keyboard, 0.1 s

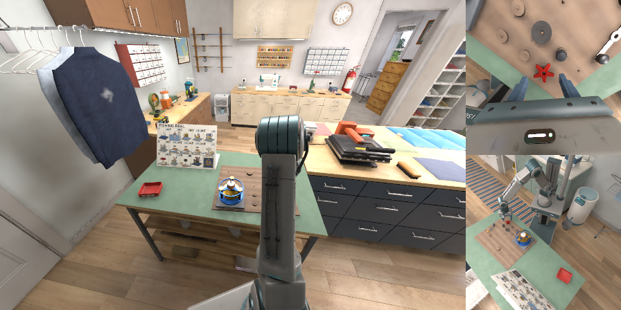R 240 631 518, -1 100 0, 74 1 68, 64. Base. Camera 1540, 0 57 82, 100 0 0

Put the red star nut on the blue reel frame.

> f3 s1
